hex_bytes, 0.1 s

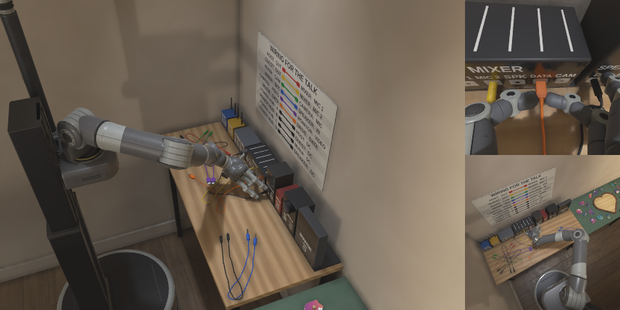R 90 1338 1434, 71 68 15, 26 -5 -97, 9, tips 0 -18 158, 30 95 176, 0 14 161, -30 96 176. Base. Camera 1382, -1 64 77, 100 1 0

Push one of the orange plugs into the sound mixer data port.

7F37FD7F6800800800FFF800800800800800800800800800800800800800800800
